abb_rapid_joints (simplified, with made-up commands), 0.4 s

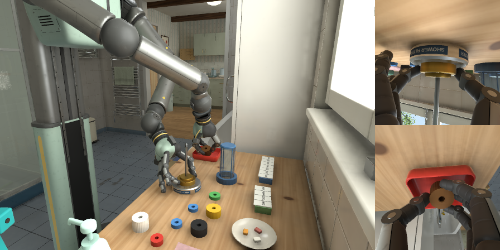R joints 58 -6 -98 45 -45 -3 -44, 513 161 45, 0 41 -91, -100 0 0, 33, tips 0 -19 143, 23 13 144, 0 31 147, -23 15 144. L joints 43 12 -113 76 25 -46 -16, 512 -87 35, 70 -34 -62, 43 90 0, 52, tips 0 37 144, 23 -78 145, 0 -33 146, -23 -78 145. Torso joints 902. Base. Camera 773 -702 385, -36 90 -25, 93 38 0
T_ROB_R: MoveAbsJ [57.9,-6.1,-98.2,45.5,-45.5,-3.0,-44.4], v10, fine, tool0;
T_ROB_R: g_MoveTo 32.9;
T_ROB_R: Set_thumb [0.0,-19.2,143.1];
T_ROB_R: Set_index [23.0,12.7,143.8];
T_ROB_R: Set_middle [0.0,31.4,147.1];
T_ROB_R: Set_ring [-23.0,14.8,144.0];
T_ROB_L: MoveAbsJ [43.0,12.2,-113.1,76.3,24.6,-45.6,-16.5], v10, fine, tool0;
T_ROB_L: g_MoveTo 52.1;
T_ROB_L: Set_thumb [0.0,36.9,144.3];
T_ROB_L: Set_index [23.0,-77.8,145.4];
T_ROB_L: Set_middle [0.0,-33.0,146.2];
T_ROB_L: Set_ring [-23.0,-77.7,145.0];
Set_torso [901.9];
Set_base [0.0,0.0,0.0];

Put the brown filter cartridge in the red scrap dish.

T_ROB_R: MoveAbsJ [57.4,-7.0,-98.6,43.5,-45.0,-2.3,-45.1], v20, fine, tool0;
T_ROB_R: g_MoveTo 19.4;
T_ROB_R: Set_thumb [0.0,-15.8,141.7];
T_ROB_R: Set_index [23.0,12.2,143.3];
T_ROB_R: Set_middle [0.0,27.4,146.1];
T_ROB_R: Set_ring [-23.0,13.8,143.6];
T_ROB_L: MoveAbsJ [42.8,12.0,-113.1,76.0,24.3,-45.5,-16.4], v10, fine, tool0;
T_ROB_L: g_MoveTo 37.4;
T_ROB_L: Set_thumb [0.0,5.1,134.5];
T_ROB_L: Set_index [23.0,-77.7,145.5];
T_ROB_L: Set_middle [0.0,12.1,127.1];
T_ROB_L: Set_ring [-23.0,-77.8,144.9];
Set_base [0.1,0.1,0.0];
